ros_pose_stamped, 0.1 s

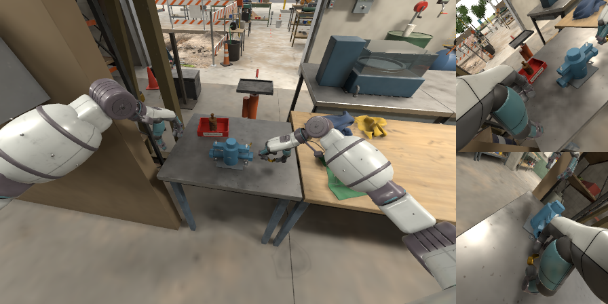R 673 -325 42, 16 6 -99, 33 94 11, 19, tips 25 30 134, 26 84 136, 9 55 79. L 738 103 194, 0 -1 -100, -80 60 0, 61, tips 21 -17 153, 33 -99 155, 9 -99 155. Base. Head -12 45. Camera 205 -17 623, 69 -15 -71, -21 -98 0
right_pose: {position: {x: 0.6733, y: -0.3253, z: 0.0424}, orientation: {x: 0.170, y: 0.982, z: 0.046, w: 0.074}}
right_gripper: {position: 0.0189}
right_thumb: {thumb_x: 0.0246, thumb_y: 0.0298, thumb_z: 0.1341}
right_index: {index_x: 0.0257, index_y: 0.0836, index_z: 0.1360}
right_middle: {middle_x: 0.0089, middle_y: 0.0547, middle_z: 0.0792}
left_pose: {position: {x: 0.7375, y: 0.1034, z: 0.1938}, orientation: {x: 0.447, y: -0.894, z: 0.003, w: 0.001}}
left_gripper: {position: 0.0614}
left_thumb: {thumb_x: 0.0212, thumb_y: -0.0171, thumb_z: 0.1534}
left_index: {index_x: 0.0333, index_y: -0.0987, index_z: 0.1546}
left_middle: {middle_x: 0.0087, middle_y: -0.0990, middle_z: 0.1548}
base: {forward: 0.0000, left: 0.0000, turn_left: 0.000}
head: {pan: -0.210, tilt: 0.790}

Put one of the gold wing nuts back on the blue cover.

right_pose: {position: {x: 0.6728, y: -0.3274, z: 0.0441}, orientation: {x: 0.151, y: 0.976, z: 0.035, w: 0.155}}
right_gripper: {position: 0.0036}
right_thumb: {thumb_x: 0.0244, thumb_y: 0.0333, thumb_z: 0.1326}
right_index: {index_x: 0.0266, index_y: 0.0774, index_z: 0.1338}
right_middle: {middle_x: 0.0089, middle_y: 0.0548, middle_z: 0.0790}
left_pose: {position: {x: 0.7375, y: 0.1035, z: 0.1938}, orientation: {x: 0.448, y: -0.894, z: 0.002, w: 0.001}}
left_gripper: {position: 0.0613}
left_thumb: {thumb_x: 0.0212, thumb_y: -0.0170, thumb_z: 0.1534}
left_index: {index_x: 0.0333, index_y: -0.0990, index_z: 0.1547}
left_middle: {middle_x: 0.0087, middle_y: -0.0989, middle_z: 0.1547}
base: {forward: -0.0001, left: 0.0000, turn_left: 0.000}
head: {pan: -0.212, tilt: 0.790}
